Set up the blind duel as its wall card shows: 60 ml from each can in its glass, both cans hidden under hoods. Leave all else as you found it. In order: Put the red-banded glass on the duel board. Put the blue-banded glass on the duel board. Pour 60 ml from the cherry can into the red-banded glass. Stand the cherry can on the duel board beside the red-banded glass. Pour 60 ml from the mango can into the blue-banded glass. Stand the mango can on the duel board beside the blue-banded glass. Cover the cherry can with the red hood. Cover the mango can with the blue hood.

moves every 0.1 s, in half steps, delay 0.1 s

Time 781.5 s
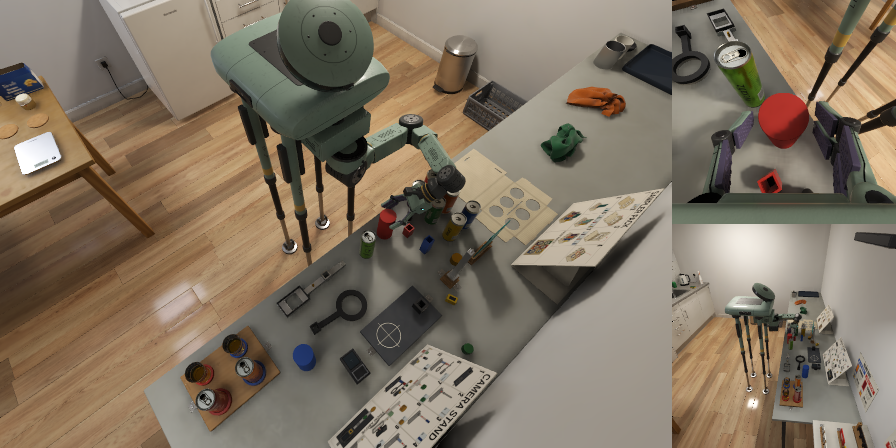C560 R545766409430571489483500599076e571750501

R484534498
R486528498
R488524498
R492512498
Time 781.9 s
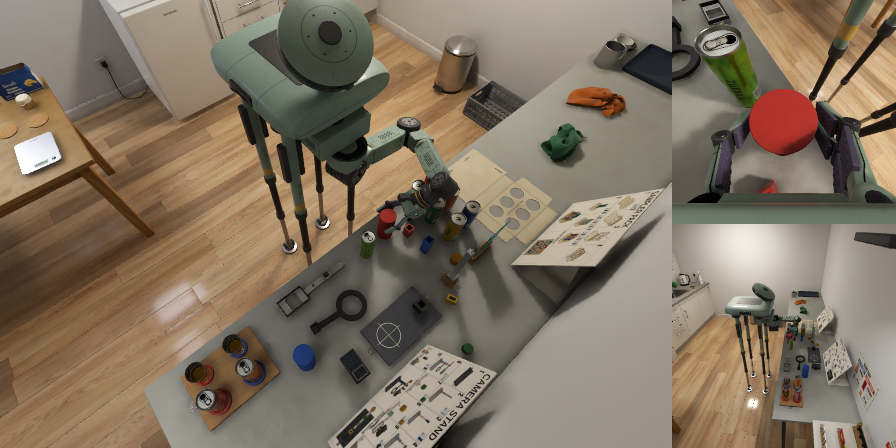C560 R542772409430571488483500599076e569753501

hold
hold
hold
hold
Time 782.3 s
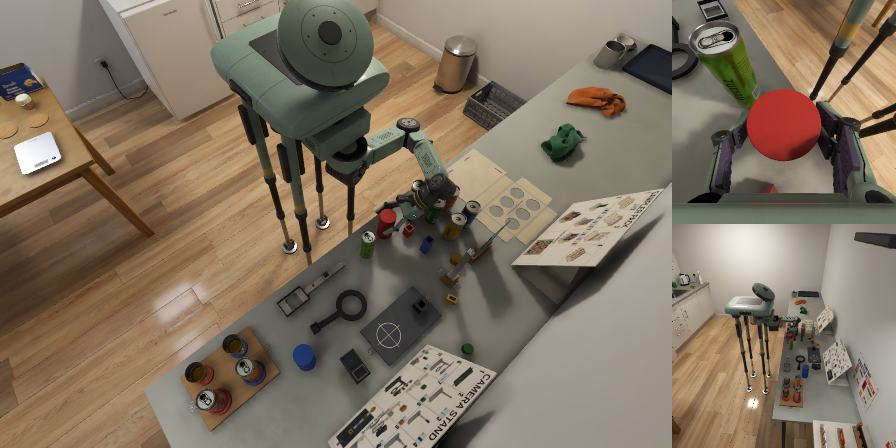C560 R541773408430571488483500599076e569754501

R500500500500500500480
hold
hold
hold
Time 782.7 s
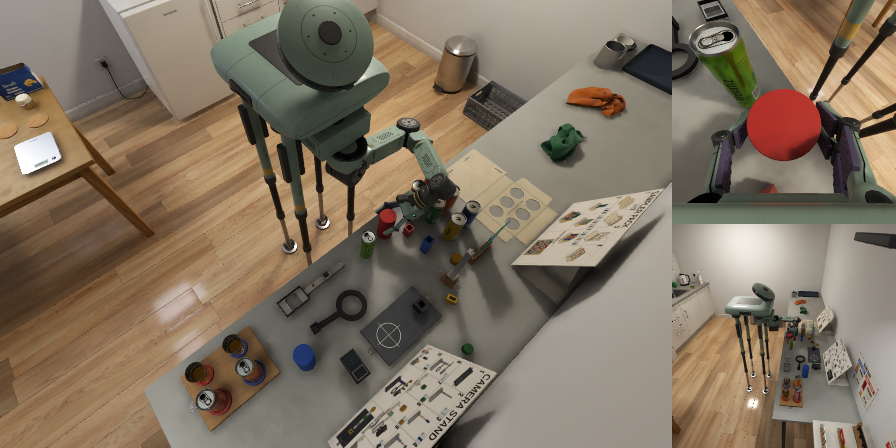C560 R541773408430571488483500599076e569754501

hold
hold
hold
hold
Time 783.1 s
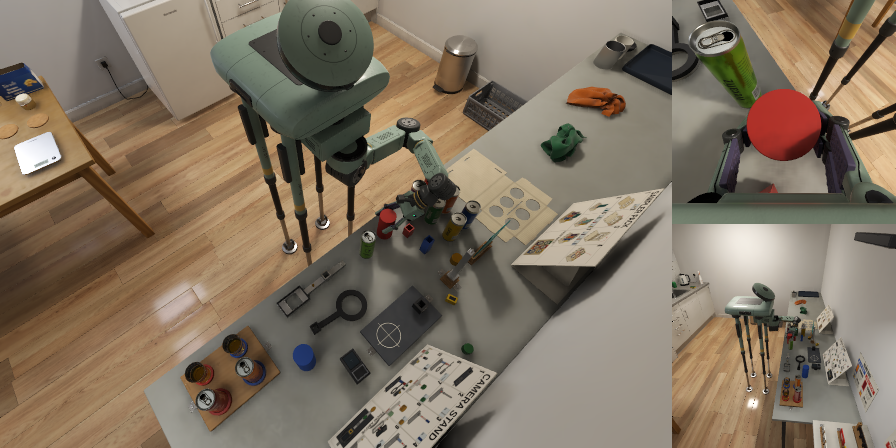C560 R541773408430571488483500599059e569754501

hold
hold
hold
hold
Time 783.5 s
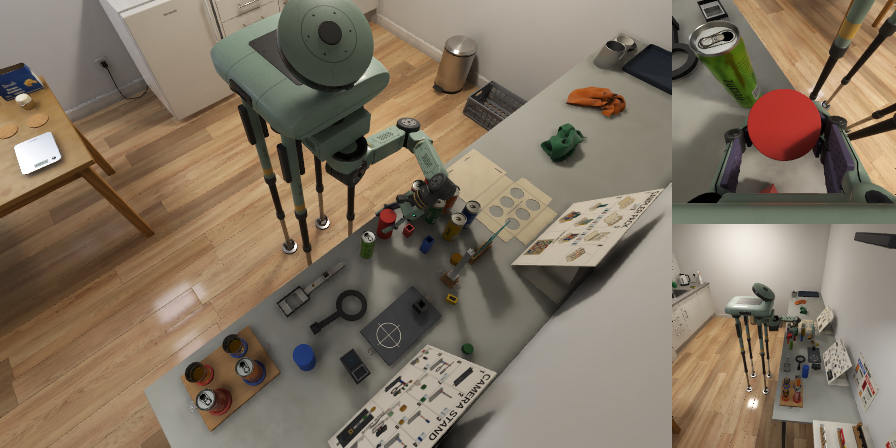C560 R541773408430571489483500599058e569754501

R500486500
R500470500
R500454500
R500448500
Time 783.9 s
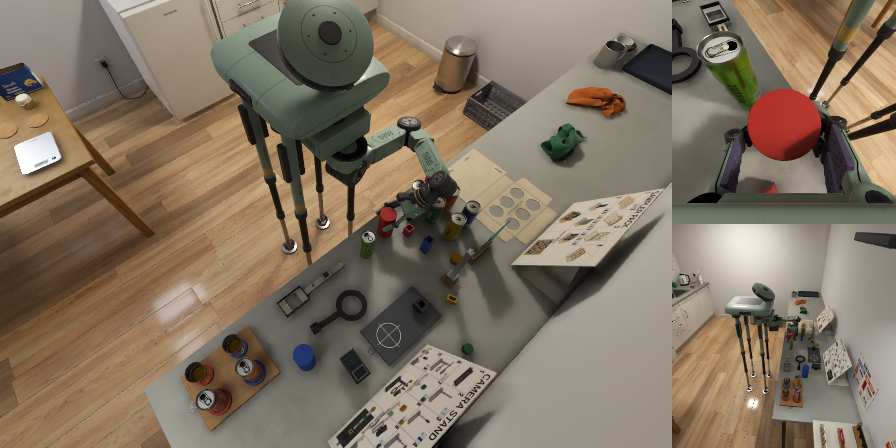C560 R541769408430571488483500599058e570752501

R500456500
R500470500
R500484500
hold
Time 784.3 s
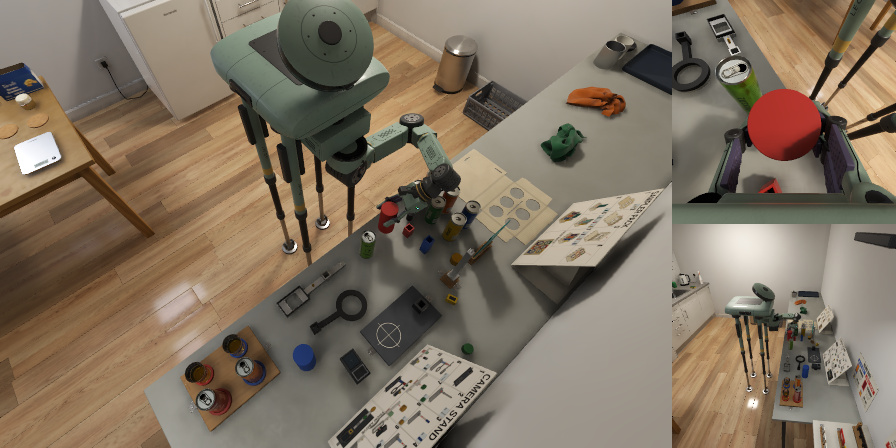C560 R541760408431571488483500599058e572747500

hold
hold
R506492486
R512482468e528478474
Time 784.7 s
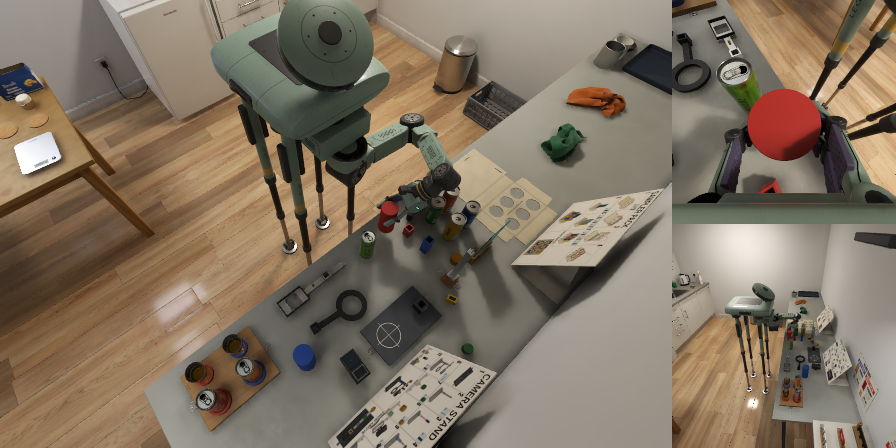C560 R541760408430571488483500599058e572747500

R517470442500498500500e544466456
R517462424500496500500e553460438
R511454410500494500500e555454424
R505452402498492500500e551454416
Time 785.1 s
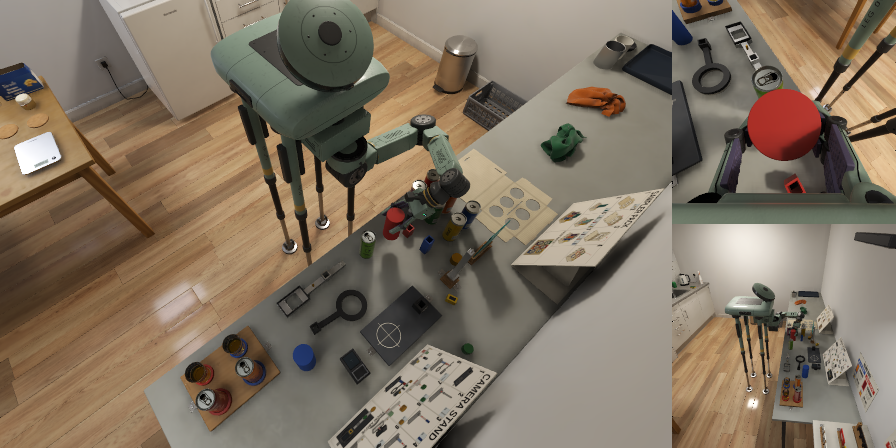C560 R545752393431571487481499598058e584738486

R493452398498492500500e547452414
R483454398498490502500
R471454398498490500500
R461460404500490500500
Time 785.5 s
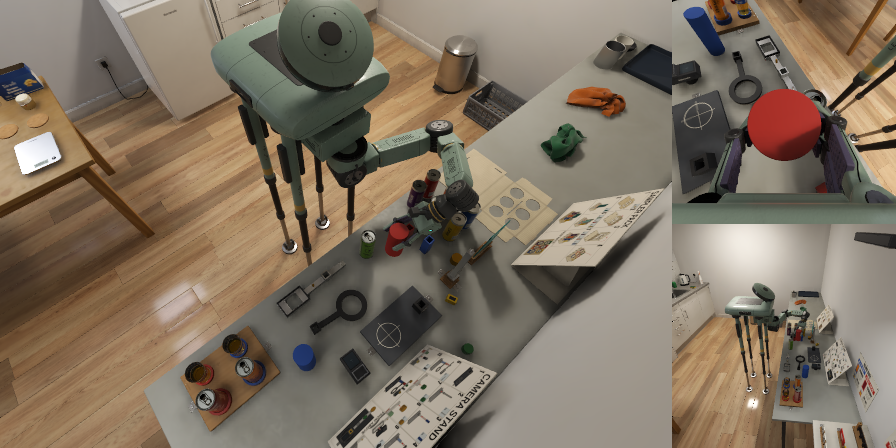C560 R543743374431571483476500597058e591730472

R449466408500488500500
R439470411498488500500e511454424
R431472417498488500500e505450428
R425472419498488502500e499448424
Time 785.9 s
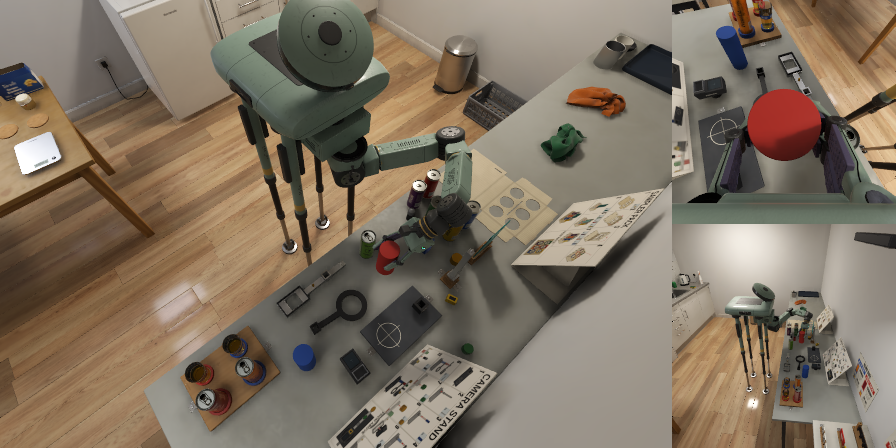C560 R532736355433571479469500595058e595721454

R423476421498488502500
R423478423498488500500
R421478421500488500500
R423478423498488500500
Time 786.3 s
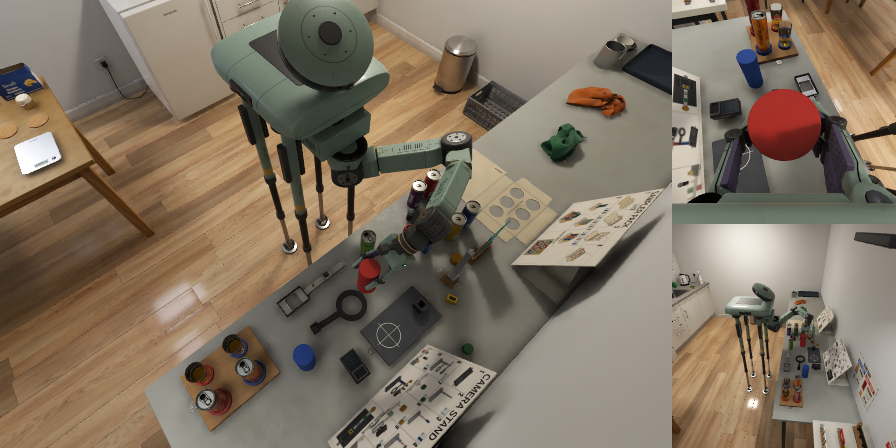C560 R514731337435571473461499592058e593707432

R421476421498486502500
R421476423498486500500e467458416
R421480425500488500500e465476410
R417480427498488500500e463492404
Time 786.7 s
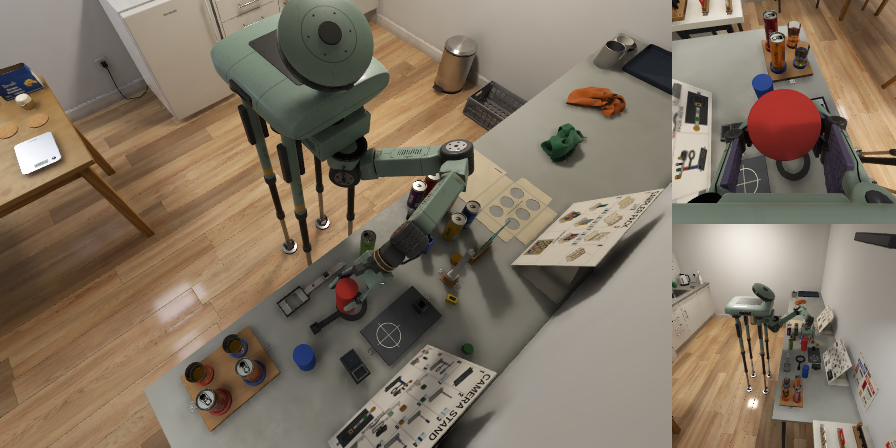C560 R498726320437571468454499589058e586699414

R413484431498488500500e461502406
R409486439498488500500e453500408
R405490443500488502500e447502410
R400494447500488502500e441504411
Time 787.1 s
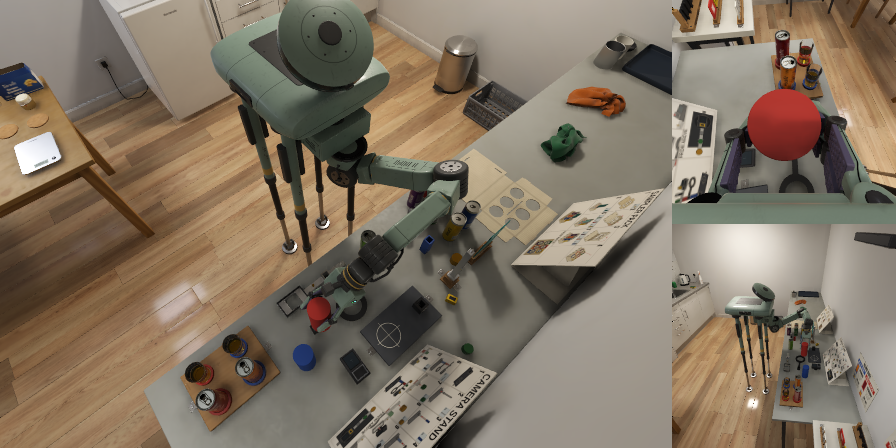C560 R479722307440571463447499585058e576699393

R398498455498488500500e439504419
R396500463498490500500e433508421
R394504471498490500500e429502429
R392508475500490500500e425508431
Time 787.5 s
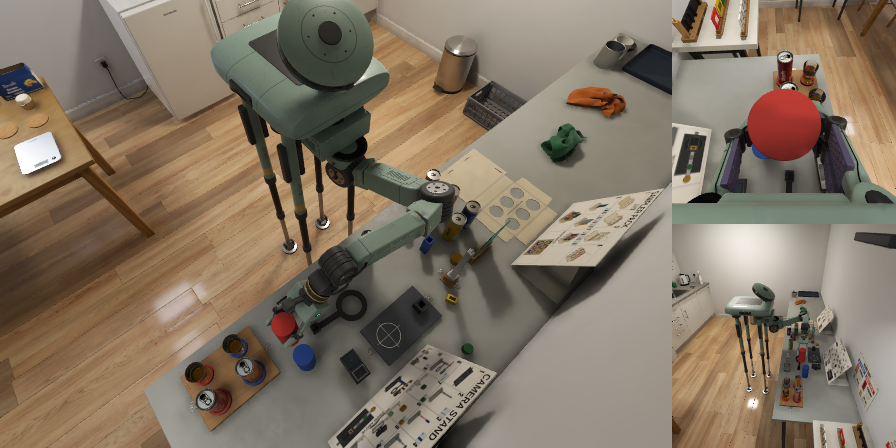C560 R457722299443571459441500581058e562699377

R402510483498490500500e430500447
R416512489498492500500e438494461
R438508493
R460506496500496502500e470504480
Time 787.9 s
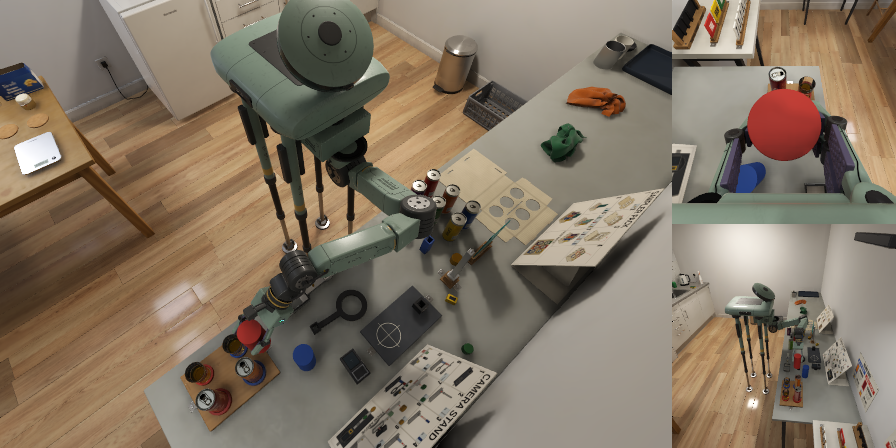C560 R439724296445571456437500578058e549699368

R484504498e488510488
R496502500e498508496
Re500502500
hold
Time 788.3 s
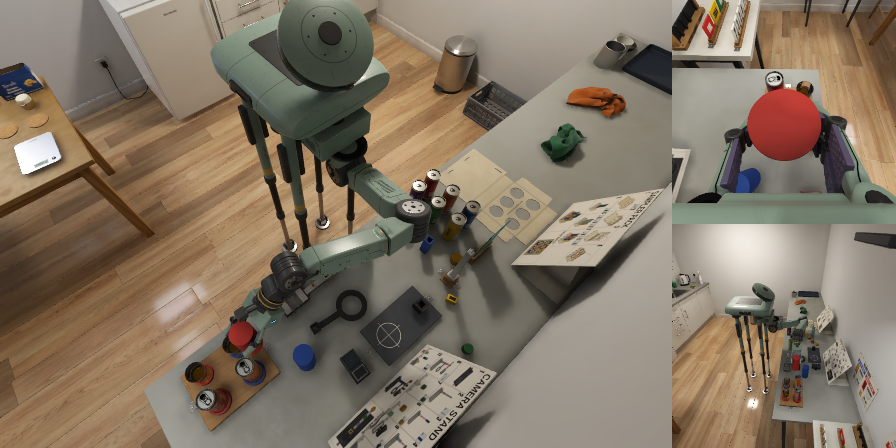C560 R437724295445570455436500577058e548700366

hold
R488500488
R474500474500500498500
R456502454
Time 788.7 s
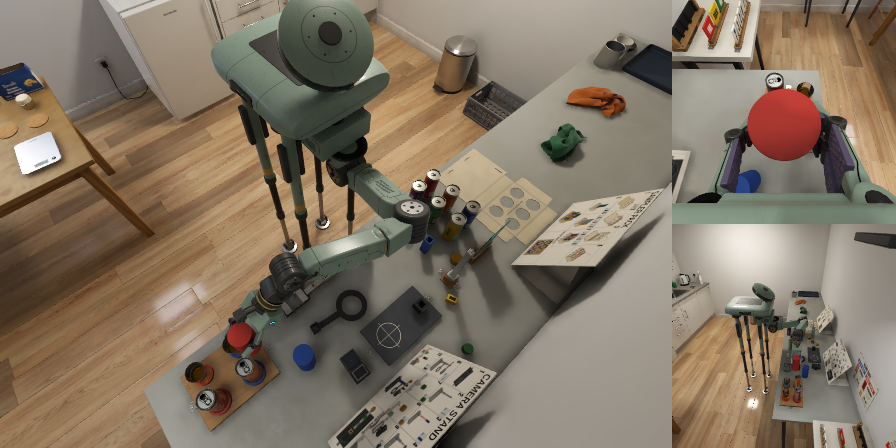C560 R434724293445571455436500577058e545700364

R445502440
R435502429
R429502421
R427506419
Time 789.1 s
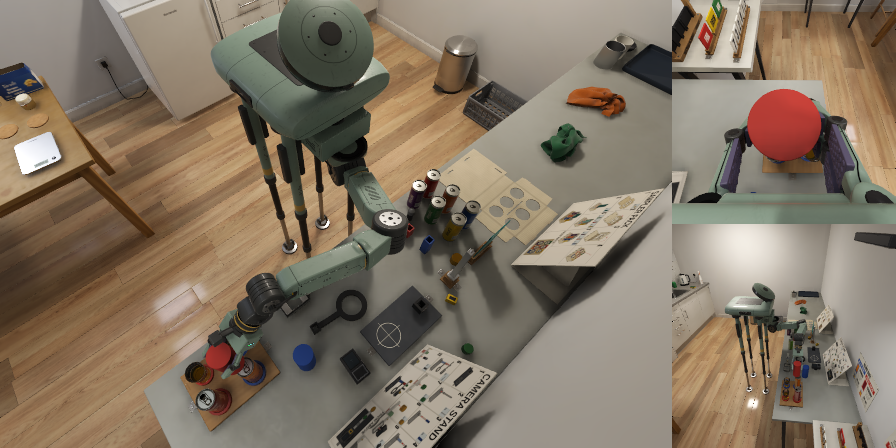C560 R423725281446571456437500577058e532701359

R429508421
R439512431
R452516448
R470524466
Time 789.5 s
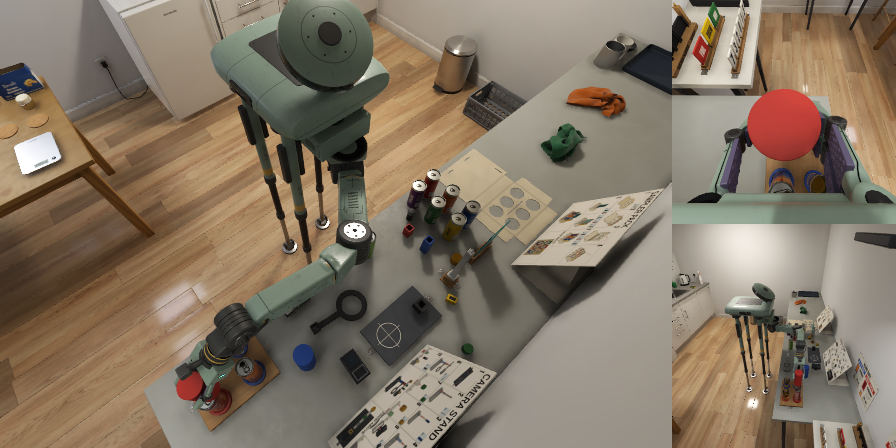C560 R410727266446571456437500577058e509706353

R484530482
R496528492
R498526498
R500524498
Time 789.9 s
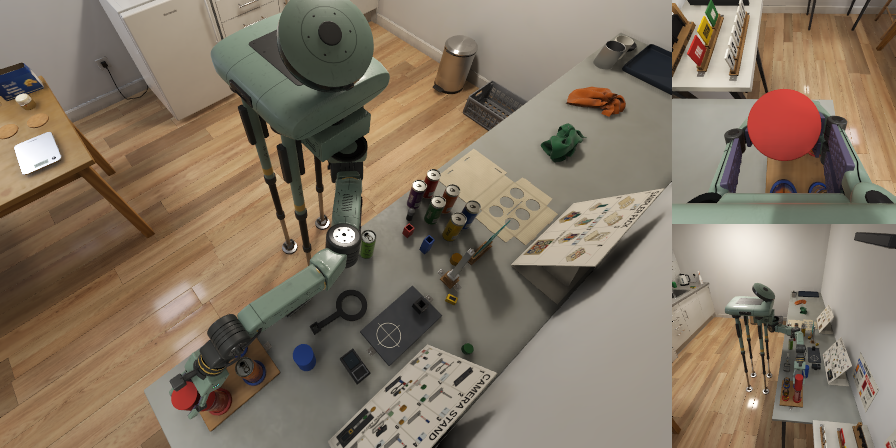C560 R407732262446571455436500577058e502709352

R502522498
R502520500
R500516500
R500510500
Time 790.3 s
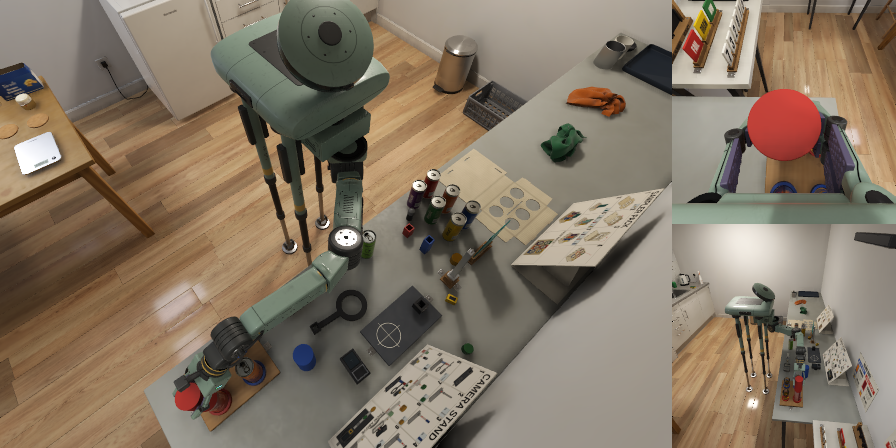C560 R407737262446571455436500577058e503711352

hold
hold
hold
hold
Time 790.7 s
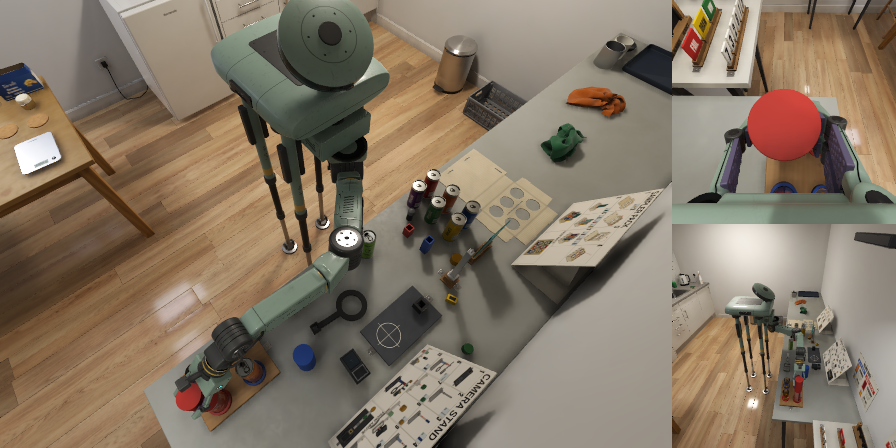C560 R407738262446571455436500577058e503712352

hold
R500514500
R500530500
R500548500
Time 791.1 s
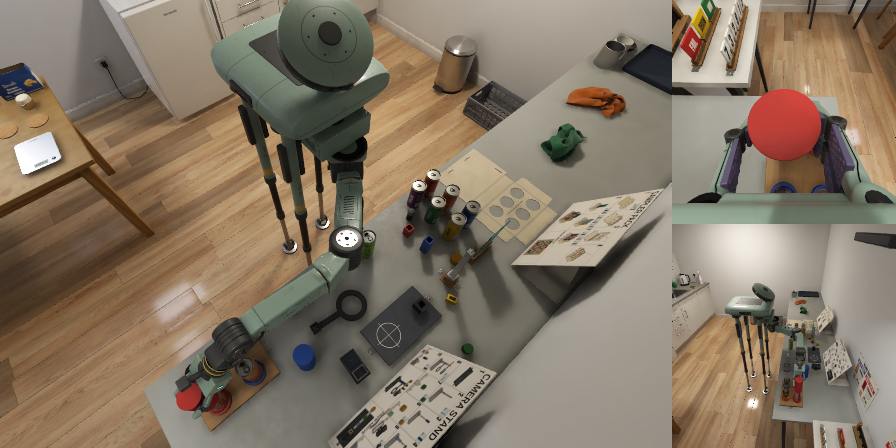C560 R407741262446571455436500577058e504713351

R500556500
R500564500
R500564500
R500560500
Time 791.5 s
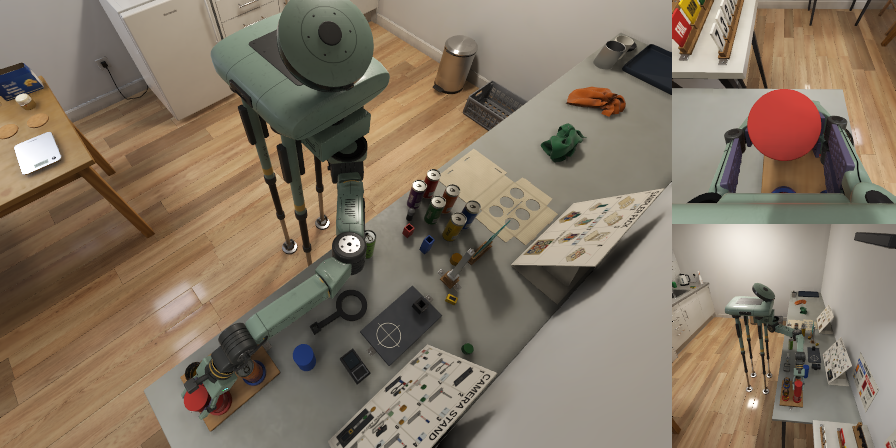C560 R407752262446571455436500577058e506718351

R500556500
R500540500
R500530502
R500520500
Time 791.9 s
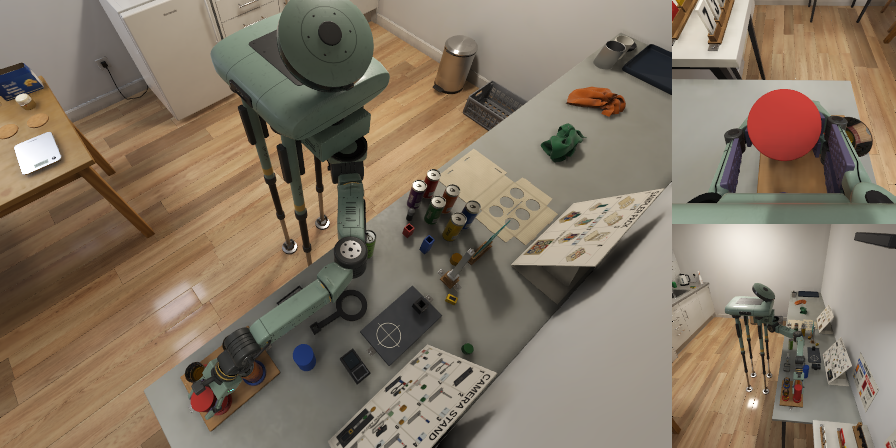C560 R407762262446571455436500577058e507723350

R500518500
R500510500
hold
hold
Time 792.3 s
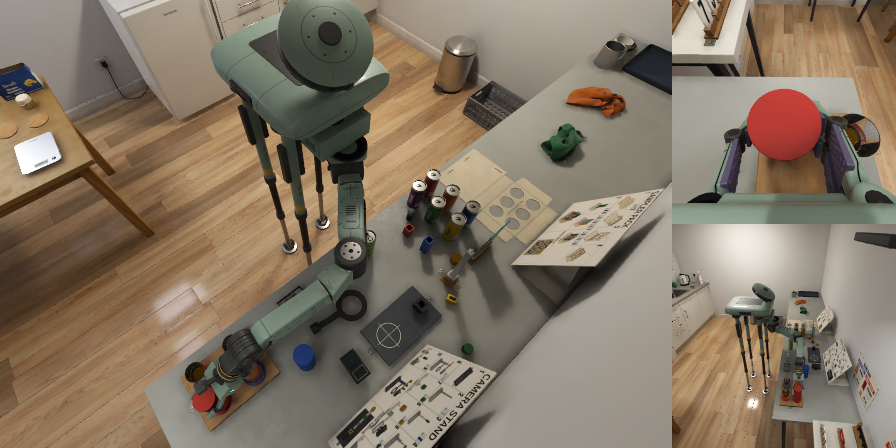C560 R407765262446571455436500577059e507724350

R502500500500500500520
hold
R500500500
hold
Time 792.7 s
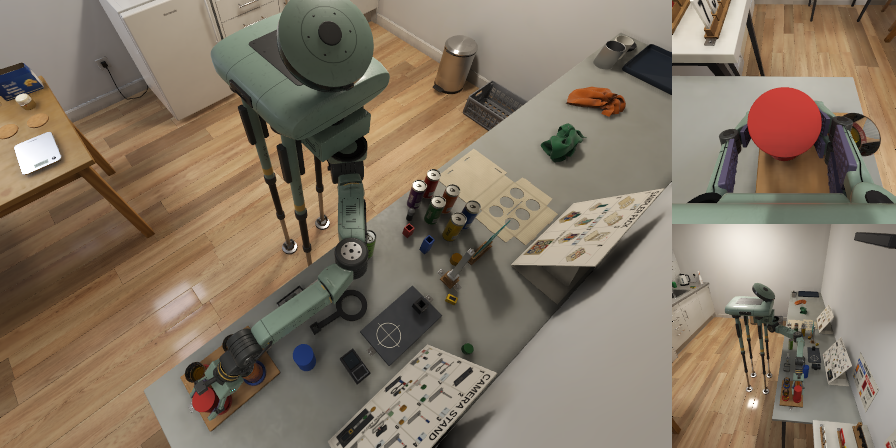C560 R407765262446571455436500577070e508725350

hold
hold
hold
hold
